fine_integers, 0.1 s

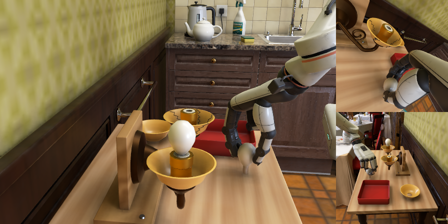R 389 363 61, 0 -2 -100, 84 -54 1, 35, tips 21 38 177, 34 94 178, 9 95 178, -14 61 79, -31 60 72. Camera 332 1119 413, 30 -90 -33, -95 -32 1
38932,36345,6053,27487,14930,-161,3500,2134,3777,17658,3363,9362,17815,877,9451,17820,-1431,6079,7914,-3121,5966,7226

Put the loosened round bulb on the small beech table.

38928,36249,5738,27487,14931,-180,2028,2376,6082,17054,3227,8307,17541,845,8378,17405,-1481,6064,7905,-3056,5960,7239
